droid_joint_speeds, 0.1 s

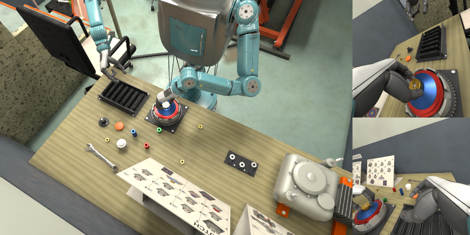R joints 56 76 -65 121 76 -20 60, 477 -193 176, 0 79 -62, 100 0 0, 28, tips 15 17 124, 15 76 125, 6 43 74. L joints 53 30 -54 114 43 -76 18, 478 57 100, 0 0 -100, -70 71 0, 27, tips 21 -23 124, 22 -67 126, 4 -64 124. Torso joints 262. Base. Camera 897 343 977, -39 -21 -90, -47 88 -1

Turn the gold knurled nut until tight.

[0.00, 0.00, 0.00, 0.00, 0.00, 0.00, 0.00, 0.71, 0.000, 0.000, 0.000, 0.000, 0.000, 0.000, 0.000, 0.000, 0.000, 0.18, 0.06, -0.05, -0.29, 0.74, 0.20, -1.05, 0.87, -0.016, 0.000, -0.004, 0.000, 0.000, 0.000, 0.000, 0.000, 0.000, 0.000, 0.000, 0.000, 0.00]
